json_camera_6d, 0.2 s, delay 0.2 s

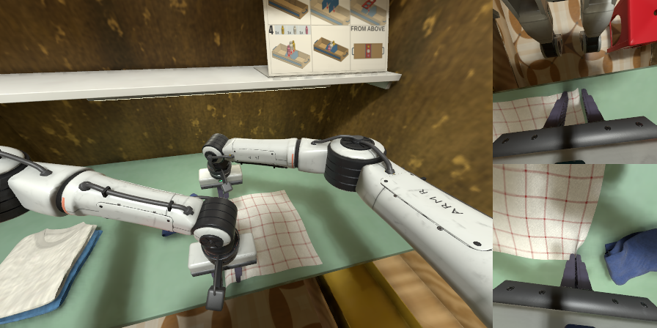R -82 136 618, -2 68 73, -98 12 -15, 2. L -45 293 423, 1 78 62, -98 12 -14, 34. Base. Camera 618, 0 -78 -62
{"right": {"position": [-0.082, 0.136, 0.618], "rotation": [0.192, 0.719, -0.668, -0.981, 0.124, -0.148], "gripper": 0.002}, "left": {"position": [-0.045, 0.293, 0.423], "rotation": [0.184, 0.611, -0.770, -0.983, 0.123, -0.137], "gripper": 0.034}, "base": [0.000, 0.000, 0.000]}

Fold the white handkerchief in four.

{"right": {"position": [-0.082, 0.138, 0.620], "rotation": [0.193, 0.718, -0.669, -0.981, 0.126, -0.148], "gripper": 0.000}, "left": {"position": [-0.038, 0.295, 0.426], "rotation": [0.186, 0.612, -0.769, -0.983, 0.125, -0.137], "gripper": 0.000}, "base": [0.000, 0.000, 0.000]}
